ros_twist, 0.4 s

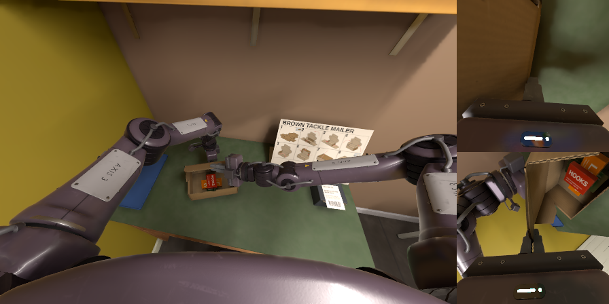R 456 71 241, 34 86 -37, -58 -12 -81, 2. L 592 107 72, -7 -1 -100, 95 29 -7, 0. Base. Head 2 52. Camera 132 1 759, 61 2 -79, 4 -100 0

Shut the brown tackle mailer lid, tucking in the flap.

right_twist: {linear: {x: -0.019, y: -0.005, z: -0.039}, angular: {x: 0.17, y: -0.71, z: 0.00}}
right_gripper: {position: 0.000}
left_twist: {linear: {x: 0.000, y: 0.000, z: 0.000}, angular: {x: 0.00, y: 0.00, z: 0.00}}
left_gripper: {position: 0.000}
cmd_vel: {linear: {x: 0.000, y: 0.000}, angular: {z: 0.000}}
head: {pan: 0.00, tilt: 0.00}
